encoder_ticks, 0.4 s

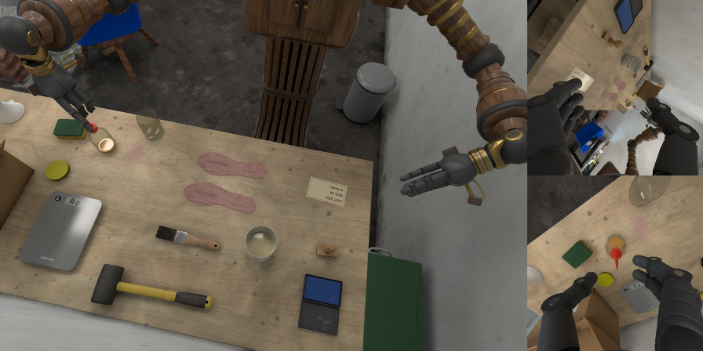R joints 23 59 91 59 -112 -64, 499 -564 222, 3 0 -100, 42 91 1, 52, tips 0 -36 145, 23 34 146, 0 34 146, -23 102 129. L joints 11 57 97 -77 77 -40, 549 360 238, 32 -72 -62, 53 -41 75, 94, tips 0 57 145, 23 -55 147, 0 -55 147, -23 -55 147. Torso joints 879. Camera 915 26 936, -42 -4 -91, -20 98 4
2313,2714,3085,2717,770,1321,52,0,-36,145,23,34,146,0,34,146,-23,102,129,2177,2700,3157,1169,2926,1593,94,0,57,145,23,-55,147,0,-55,147,-23,-55,147,879

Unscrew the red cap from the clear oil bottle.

2303,2669,3054,2665,781,1301,39,0,-29,145,23,28,146,0,28,146,-23,102,129,2178,2700,3156,1168,2926,1593,95,0,57,145,23,-56,147,0,-56,147,-23,-56,147,879
